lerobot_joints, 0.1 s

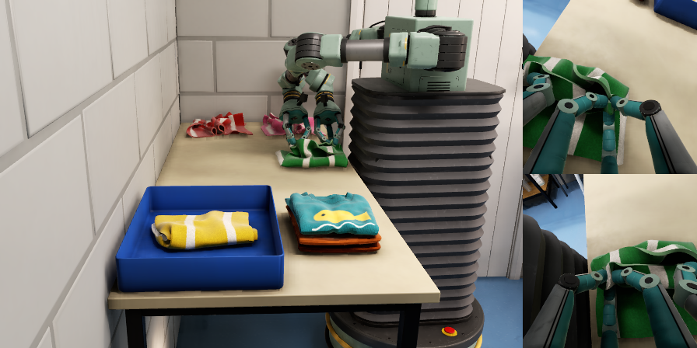R joints 80 39 -114 139 -145 39 -30, 295 5 66, -1 71 -70, 69 -50 -52, 5, tips 0 -10 145, 8 5 142, -11 5 141. L joints 90 -18 -119 76 -134 136 86, 411 -8 66, 4 70 -71, 70 48 52, 5, tips 0 9 144, 11 -5 142, -8 -7 142. Torso joints 330. Base. Camera 685 1628 506, -10 -94 -31, -100 10 1
{"right_j1.pos": 80.4, "right_j2.pos": 39.1, "right_j3.pos": -113.7, "right_j4.pos": 138.5, "right_j5.pos": -145.2, "right_j6.pos": 39.1, "right_j7.pos": -29.5, "right_grip.pos": 4, "right_thumb_x.pos": 0.0, "right_thumb_y.pos": -10.2, "right_thumb_z.pos": 144.6, "right_index_x.pos": 8.2, "right_index_y.pos": 4.7, "right_index_z.pos": 142.5, "right_middle_x.pos": -10.7, "right_middle_y.pos": 5.4, "right_middle_z.pos": 141.3, "left_j1.pos": 90.4, "left_j2.pos": -18.3, "left_j3.pos": -118.5, "left_j4.pos": 76.2, "left_j5.pos": -134.3, "left_j6.pos": 136.4, "left_j7.pos": 85.6, "left_grip.pos": 3, "left_thumb_x.pos": 0.0, "left_thumb_y.pos": 8.7, "left_thumb_z.pos": 144.0, "left_index_x.pos": 10.7, "left_index_y.pos": -5.1, "left_index_z.pos": 142.3, "left_middle_x.pos": -8.5, "left_middle_y.pos": -6.7, "left_middle_z.pos": 141.8, "t1.pos": 329.7, "forward.pos": 0.0, "left.pos": 0.0, "turn_left.pos": 0.0}

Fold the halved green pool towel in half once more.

{"right_j1.pos": 80.4, "right_j2.pos": 39.3, "right_j3.pos": -113.9, "right_j4.pos": 138.3, "right_j5.pos": -144.8, "right_j6.pos": 38.7, "right_j7.pos": -29.8, "right_grip.pos": 19, "right_thumb_x.pos": 0.0, "right_thumb_y.pos": 17.4, "right_thumb_z.pos": 124.6, "right_index_x.pos": -21.8, "right_index_y.pos": -12.6, "right_index_z.pos": 114.2, "right_middle_x.pos": 20.0, "right_middle_y.pos": -11.4, "right_middle_z.pos": 116.5, "left_j1.pos": 90.4, "left_j2.pos": -18.2, "left_j3.pos": -118.5, "left_j4.pos": 76.3, "left_j5.pos": -134.3, "left_j6.pos": 136.3, "left_j7.pos": 85.6, "left_grip.pos": 19, "left_thumb_x.pos": 0.0, "left_thumb_y.pos": -18.1, "left_thumb_z.pos": 123.5, "left_index_x.pos": -19.8, "left_index_y.pos": 11.3, "left_index_z.pos": 116.0, "left_middle_x.pos": 20.9, "left_middle_y.pos": 12.5, "left_middle_z.pos": 114.8, "t1.pos": 329.7, "forward.pos": 0.0, "left.pos": -0.1, "turn_left.pos": 0.0}
